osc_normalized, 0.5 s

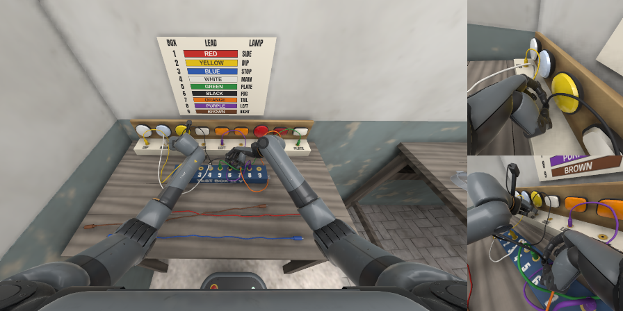R 558 17 67, -45 58 -68, 86 50 -14, 0, tips 14 36 107, 25 58 111, 6 45 63, -14 43 56. L 722 259 65, 69 -16 -71, -11 -99 11, 1, tips 18 -35 108, 25 -59 109, 6 -45 63, -14 -43 56. Base. Head 0 49. Camera 125 -1 631, 66 0 -75, 0 -100 0

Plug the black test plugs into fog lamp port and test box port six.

[-0.004, -0.006, -0.051, -0.021, 0.031, 0.001, 1.00, 0.000, 0.000, 0.000, 0.000, 0.000, 0.000, 0.000, 0.000, 0.000, 0.000, 0.000, 0.000, 0.005, -0.001, -0.076, 0.000, 0.000, 0.000, 0.99, 0.000, 0.000, 0.000, 0.000, 0.000, 0.000, 0.000, 0.000, 0.000, 0.000, 0.000, 0.000, 0.000, 0.000, 0.000, 0.000, 0.000]
